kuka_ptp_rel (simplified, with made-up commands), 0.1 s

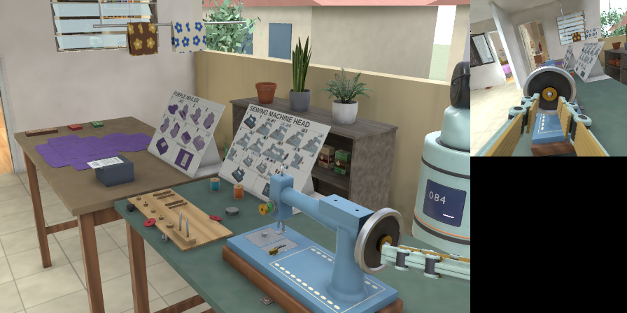R joints -41 63 84 -52 97 -6, 733 260 199, 8 -97 -23, -94 0 -34, 41. Torso joints 164. Base. Camera 1348 634 610, -54 -78 -32, -82 57 -1

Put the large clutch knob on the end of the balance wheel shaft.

PTP_REL {A1 -0.56, A2 0.44, A3 -1.25, A4 0.40, A5 0.78, A6 -0.46}
GRIP(49.9)
